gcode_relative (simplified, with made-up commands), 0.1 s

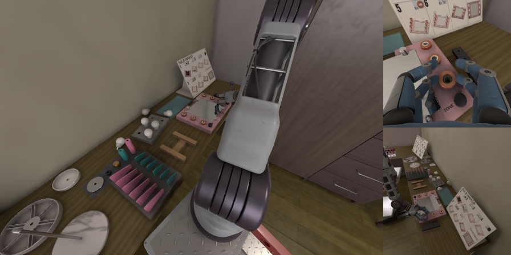R 699 -586 64, 80 -26 -54, -31 -95 0, 33, tips 18 -24 147, 18 24 147, -18 25 147, -18 -25 147. Base. Camera 296 132 571, 49 -50 -72, -71 -70 0

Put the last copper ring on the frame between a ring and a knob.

G91 G1 X-0.2 Y-0.2 Z-1.9 A0.0 B0.0 C0.0 S33.2
